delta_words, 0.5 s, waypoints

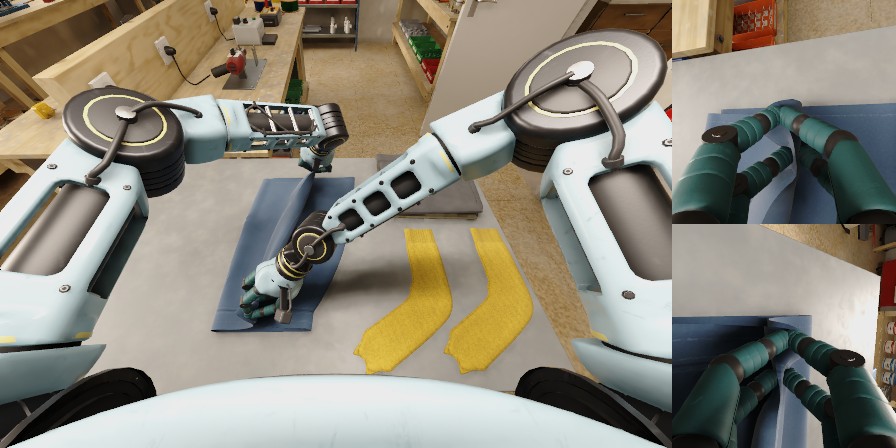R -163 463 126, -61 74 -27, -77 -64 0, 0, tips 19 -2 131, 19 7 134, -19 4 131, -19 -12 130. L -71 438 525, -26 82 51, 96 29 1, 0, tips 19 2 131, 19 -7 133, -19 2 128, -19 19 130. Base. Head 0 55. Camera 661, 0 82 57, 100 0 0

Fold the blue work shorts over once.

R right 2 down 1 tipright 1t500528480i500455462m500462468r500537474 L right 4 down 4 tipaway 0t500471479i500544463m500531473r500463478 B500500500
